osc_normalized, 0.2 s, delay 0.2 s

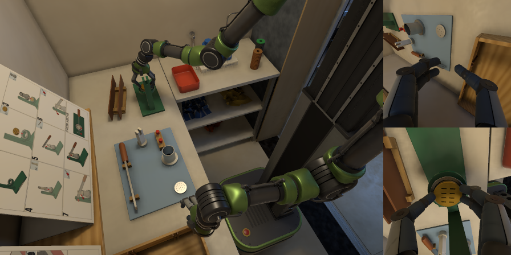R 493 -628 126, -2 1 -100, -99 16 2, 45, tips 0 -31 144, 12 31 146, -12 32 146. L 498 120 198, 20 -56 -80, 6 83 -56, 28, tips 0 23 145, 12 -22 147, -12 -22 147. Base. Camera 553 363 993, -18 -58 -80, -94 33 -2

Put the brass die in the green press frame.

[0.000, 0.000, 0.000, 0.000, 0.000, 0.000, 0.20, 0.000, -0.026, 0.002, 0.000, 0.027, 0.000, 0.000, 0.027, 0.000, 0.000, 0.000, 0.000, 0.000, 0.000, 0.000, 0.55, 0.000, 0.000, 0.000, 0.000, 0.000, 0.000, 0.000, 0.000, 0.000, 0.000, 0.000, 0.000]
